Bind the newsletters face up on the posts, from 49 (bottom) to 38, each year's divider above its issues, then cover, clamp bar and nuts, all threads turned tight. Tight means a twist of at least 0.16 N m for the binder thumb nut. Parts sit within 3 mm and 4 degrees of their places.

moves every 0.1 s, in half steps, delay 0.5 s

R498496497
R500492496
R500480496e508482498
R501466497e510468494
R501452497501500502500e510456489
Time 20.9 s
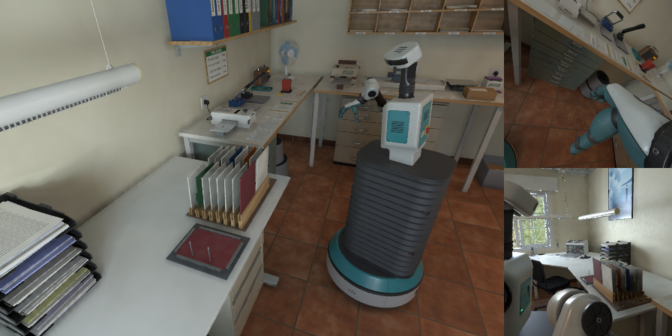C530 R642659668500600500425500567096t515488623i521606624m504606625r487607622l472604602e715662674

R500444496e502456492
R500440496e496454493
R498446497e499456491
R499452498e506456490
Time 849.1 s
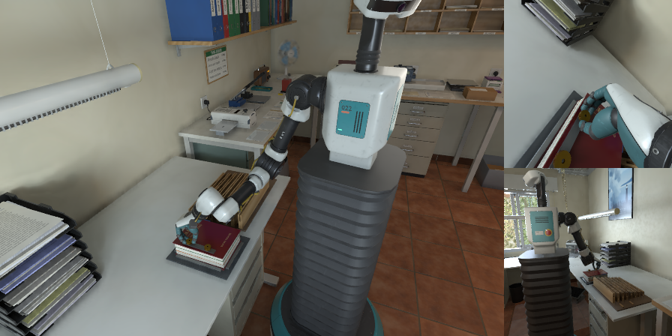C530 R432688442500600499406501535017t515530624i525562625m506562625r490542556l478542551e511639493

R503494501502578499500t504521493i497487496r500501500
R503494501502550499500
R503494501502524499500t504519494i497489496m500492496
Rt503518494
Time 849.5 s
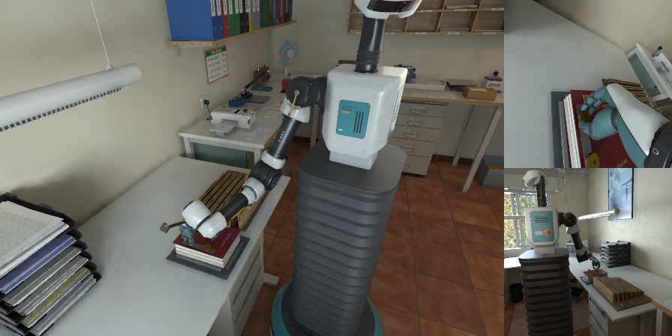C530 R432688442500600499455501590017t515530624i525562625m506562625r490542556l478542551e505636472

hold
R503494501500500500500m500493497
hold
hold
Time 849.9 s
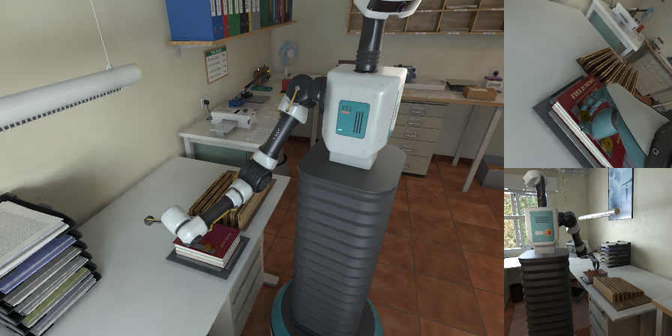C530 R432688442500600500509500600017t515530624i524562626m506562625r490543556l478542551e496629460

hold
R500494500
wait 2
Rt502515496i499491498m500494498
R500494500500498500500t501506499i499497499m500498499
R500494500500492500500t500499500i500501500m500501500
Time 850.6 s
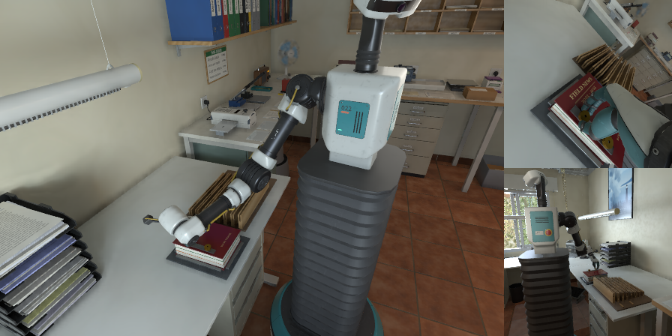C530 R432688442500600500513500599018t516529624i524562625m506561625r490543556l478542551e496628460

R502494499500486500500t500497500i500503500m500503500
R503496501500470500500t500495500i500505500m500504500
R503498501498452501500t500494500i500507500m500507500r500500503l500499501
R503498501498424501500t500497500i500505500r500498506l501498505
R503498501500402500500m500503500r500499504l500498504
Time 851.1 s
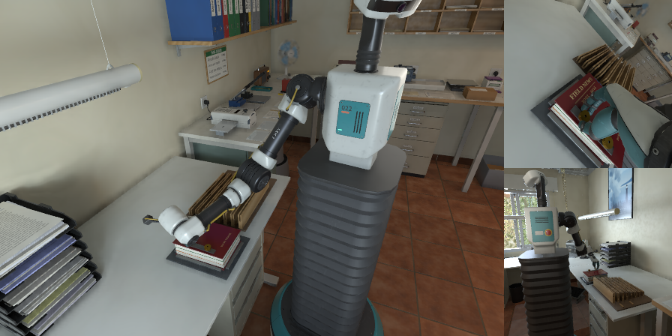C530 R432688442500600500512500599019t515528625i524563626m506562625r490543556l478542551e496628459

R504496502500390500500t500501500r500498505l501498506
R503498501500388500500r500498504
R501496502499388503500l501500504
R500498500499388503500r500500502l500500502
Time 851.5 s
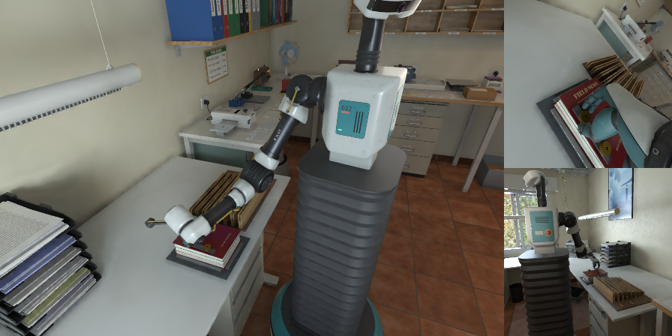C530 R431688442500600500487500599031t515523625i524569626m506569626r490543558l478541551e499631463

R502498499500386500500
R502498499499386498500r500500501
R502496499499386498500
R502496499497388499500
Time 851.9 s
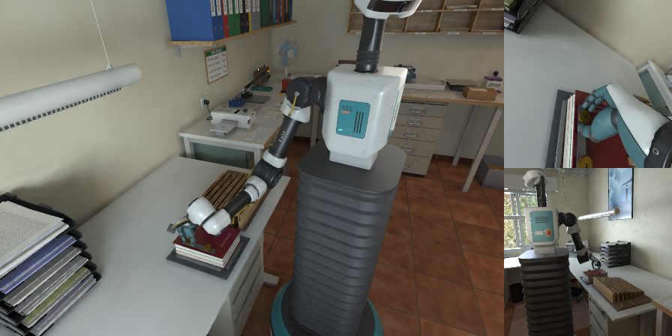C530 R431688442501600500424500565032t515523625i524570626m506570626r490540564l479539558e508638479

R501496497497394499500
R502498499497402499500
R501496497497410499500
R501498497499420498500
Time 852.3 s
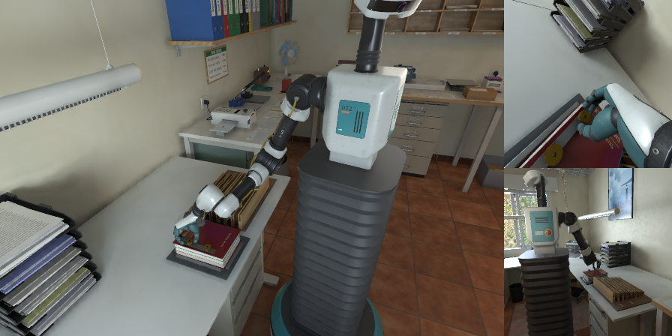C530 R431688442500600501400500494032t515524625i524570626m506570626r490540566l479539559e510637501

R499496498499426498500
R500498500499428498500
R500496500499426498500
R499496498499426498500
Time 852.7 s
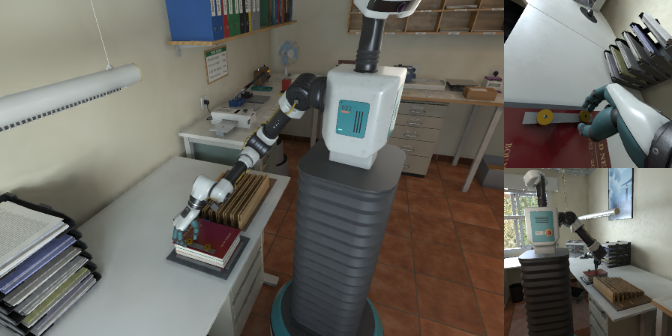C530 R432688442500600501428500431032t515524625i524570626m506570626r490540566l479539559e501626518

R499494498499422498500
R501496497501416497500
R503494498501406497500
R503496498501398497500
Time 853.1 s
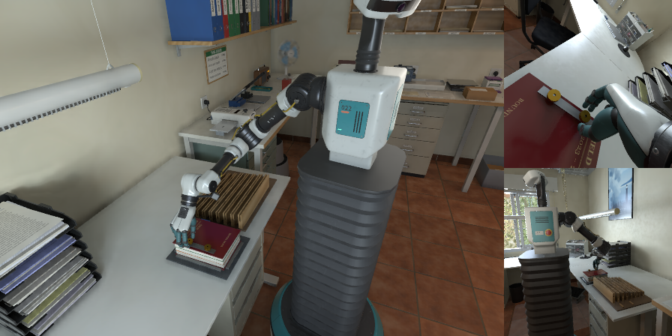C530 R432688442499600501471501404032t515524625i524570626m506570626r490540566l479539559e491617521

R502496499499390498500
R503496498501388497500
R505494497502394499500
R508492498503414498500
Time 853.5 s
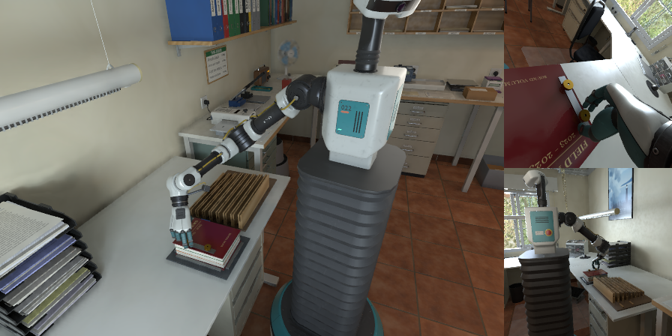C530 R431688442499600501525501403032t515524625i524570626m506570626r490540566l479539559e484615512

R508492498503438498500
R507492500503466498500
hold
hold
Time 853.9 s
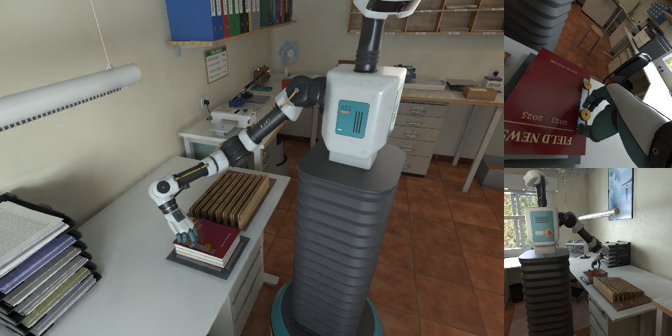C530 R431688442499600499583500444032t515524625i524570626m506570626r490540566l479539559e479618488

hold
hold
hold
hold
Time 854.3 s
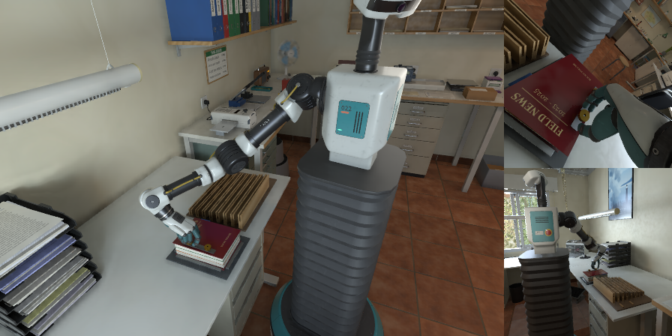C530 R431688441500600500598500478032t515524625i524570626m506570626r490540566l479539559e477613468

R506496503
hold
hold
hold
Rt500506500i500493500m500494500
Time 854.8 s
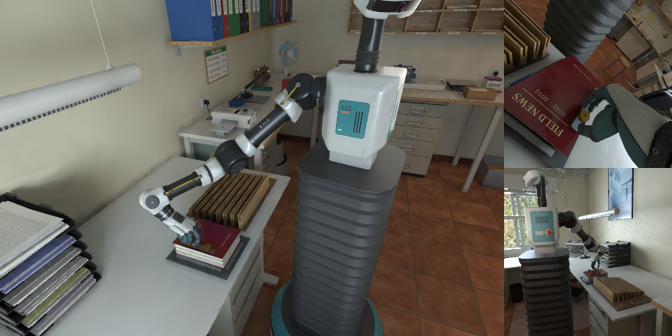C530 R431688441500600500598500478032t515524625i524570626m506570626r490540566l479539559e477613467

hold
Ri500493500m500494500
R504496500500502500500t500500499i500493500m500494500
Ri500498500m500494500
R504496500498504501500t500502499i499497499m500499499
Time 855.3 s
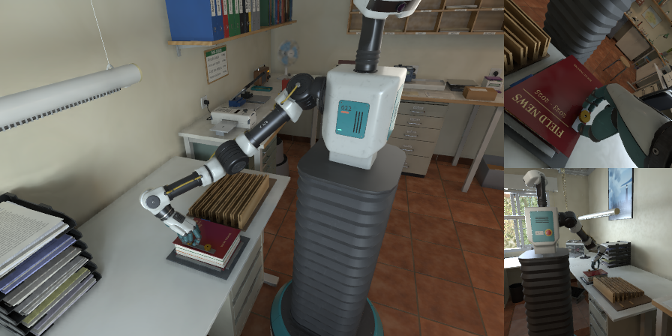C530 R432688442500600500598500478032t515524625i524570626m506570626r490540566l479539559e477613468

R503496501498510501500t501512498i499494498m500497498r500501499l500500499
R501496502500518500500t502520495i498490496m499494496r500500497l501500497
R503496501500536500500t502523493i498488496m499490496
R503496501501558502500r500500497l501501497
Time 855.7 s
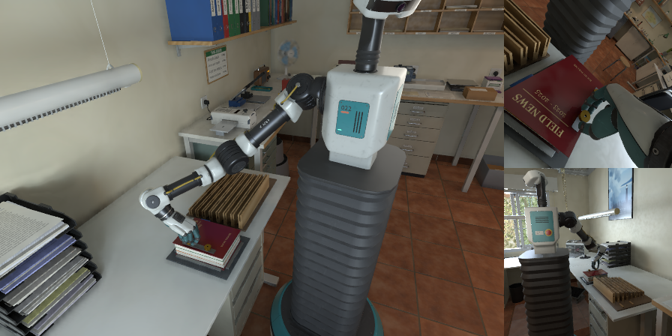C530 R432688442500600500598500478021t515527625i524563626m506563626r490540566l479539559e477613468

R503496501499582503500i498487496m500490496r500500497l501501497
R503496501498600501500r500500497
R503496501498608501500r500500497l500500498
R503496501497610499500
